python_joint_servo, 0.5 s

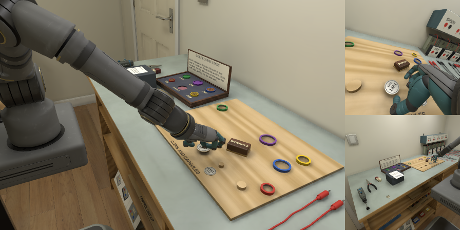R joints 88 39 50 113 23 10 -34, 462 -249 35, 23 36 -91, 84 -54 0, 31, tips 13 10 91, 13 69 91, 5 36 62. Torso joints 529. Base. Camera 145 -716 456, 37 78 -50, 90 -43 0
arm.servo_j([1.541, 0.678, 0.869, 1.968, 0.393, 0.168, -0.592])
arm.gripper.move(0.031)
arm.move_thumb(0.013, 0.010, 0.091)
arm.move_index(0.013, 0.069, 0.091)
arm.move_middle(0.005, 0.036, 0.062)
torso.move(0.529)
base.move(0.000, 0.000, 0.000)

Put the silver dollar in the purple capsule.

arm.servo_j([1.461, 0.705, 0.837, 1.977, 0.396, 0.101, -0.572])
arm.gripper.move(0.029)
arm.move_thumb(0.013, 0.011, 0.091)
arm.move_index(0.013, 0.068, 0.091)
arm.move_middle(0.005, 0.036, 0.063)
